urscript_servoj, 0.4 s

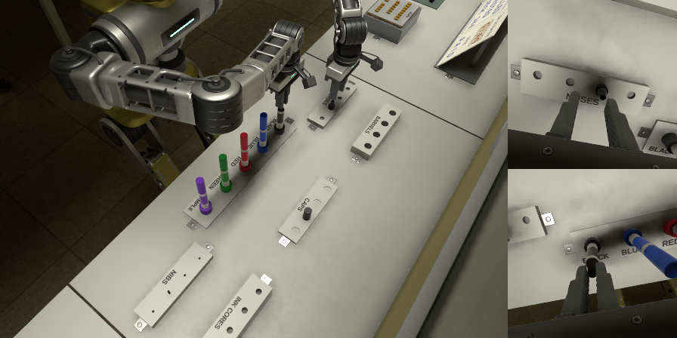R joints 96 -12 -99 91 -84 79 -78, 296 139 133, 0 0 -100, -1 -100 0, 11. L joints 99 70 -118 115 -95 71 -135, 375 316 74, 0 0 -100, -1 -100 0, 33. Torso joints 363. Base. Camera 667 -479 906, -33 43 -84, 80 60 0
servoj([1.6765, -0.2050, -1.7352, 1.5954, -1.4712, 1.3821, -1.3536]) # right
rq_move(230) # right
servoj([1.7318, 1.2198, -2.0545, 2.0078, -1.6617, 1.2469, -2.3597]) # left
rq_move(179) # left
set_torso([0.363])
set_base([0.000, 0.000, 0.0000])

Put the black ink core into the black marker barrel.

servoj([1.6444, -0.2139, -1.7721, 1.5845, -1.5027, 1.3517, -1.3520]) # right
rq_move(235) # right
